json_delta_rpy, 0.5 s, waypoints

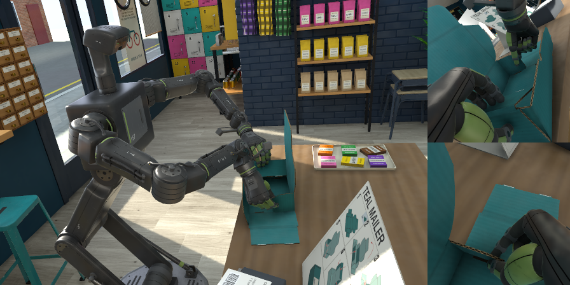R 587 -98 856, 48 32 -82, 13 -95 -29, 0, tips 15 37 123, 18 48 121, 6 45 62, -11 43 56, -22 41 51. L 507 122 890, 26 -39 -88, -46 76 -47, 35, tips 16 -26 124, 21 -73 125, 4 -78 125, -12 -79 121, -28 -74 109. Base. Camera 662 -1068 1523, -24 89 -40, 97 21 -12

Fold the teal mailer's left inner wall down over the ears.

{"right": {"position": {"x": -1.9, "y": -1.1, "z": -12.0}, "rotation": {"roll": -0.2, "pitch": 1.0, "yaw": 0.1}, "thumb": {"thumb_x": 4.0, "thumb_y": 30.2, "thumb_z": -15.0}, "index": {"index_x": 2.9, "index_y": -19.2, "index_z": -10.8}, "middle": {"middle_x": -0.1, "middle_y": 0.0, "middle_z": 0.8}, "ring": {"ring_x": -0.2, "ring_y": 0.3, "ring_z": -0.1}, "little": {"little_x": 0.4, "little_y": 0.0, "little_z": -0.1}}, "left": {"position": {"x": -3.8, "y": 4.3, "z": 0.4}, "rotation": {"roll": 5.8, "pitch": 3.6, "yaw": 4.3}, "grip": 0.50, "thumb": {"thumb_x": -0.7, "thumb_y": 9.7, "thumb_z": 0.1}, "index": {"index_x": 0.0, "index_y": -7.9, "index_z": -0.1}, "middle": {"middle_x": 0.0, "middle_y": -7.1, "middle_z": -0.1}, "ring": {"ring_x": -0.1, "ring_y": -6.7, "ring_z": 0.0}, "little": {"little_x": -0.1, "little_y": -8.9, "little_z": 0.0}}, "base": {"forward": 0.0, "left": 0.1, "turn_left": 0.0}}
